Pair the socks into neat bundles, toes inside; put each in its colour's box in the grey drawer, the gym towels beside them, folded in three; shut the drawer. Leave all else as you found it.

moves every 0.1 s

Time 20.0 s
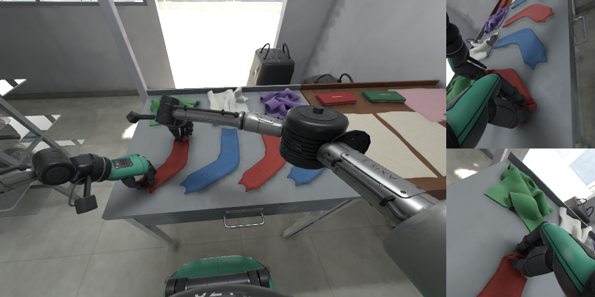C551 R459613358500600499489502599000t515535625i521551626m504549626r488547622l472549609e540553300 L442614305501600502423502436000t514464625i521449625m504451625r488453622l473451609e372541229 E495542

Rt502525491i499489495m501493496 Li499513495
Rt502525490i499487495m501492496
Lm501507497
Ri498488495
Li499513494
hold
L499504500
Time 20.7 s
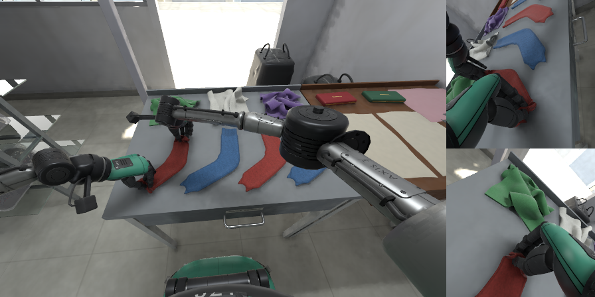C551 R459613358500600498489502599000t516537625i522552626m505550626r488547622l472549609e540553301 L442614305501600502423502436000t513464625i519449625m503451625r488453622l473451609e372541229 E495542

hold
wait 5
R500501501 L499501500
R500497501 L499497500
R500492501 L499491500
R501486500 L499486500
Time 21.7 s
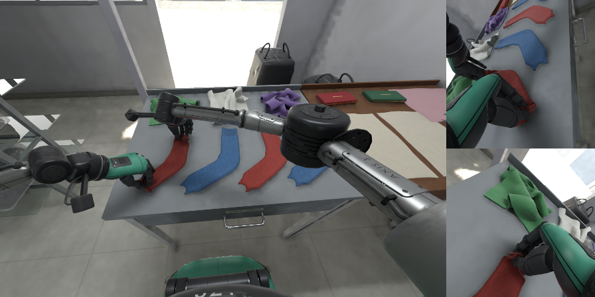C551 R459610357501600498489502599000t516537625i522552626m505550627r488547622l472549609e540552300 L442611305501600501423502436000t513463625i518449625m503451625r488453622l473451609e372540228 E495542

R501481499 L500481500
R500479500 L501479500
R500478500 L500479499
R500479500 L499479500
R500481500 L500481500
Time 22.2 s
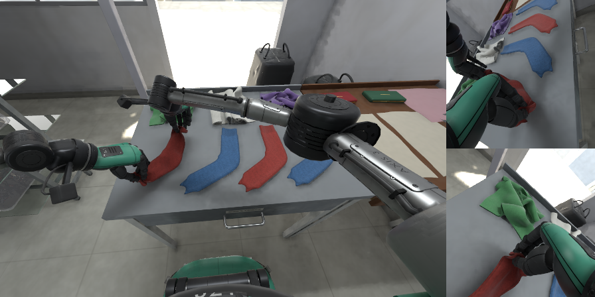C551 R459599357500600498489502599000t516537625i522552626m505550627r488547622l472549609e541548302 L442600305501600501423502436000t513463625i518449625m503451625r488453622l473451609e371537226 E495542

R500485500 L501484500
R500489500 L500489500
R500492500 L500493500
L500496500
R500499500
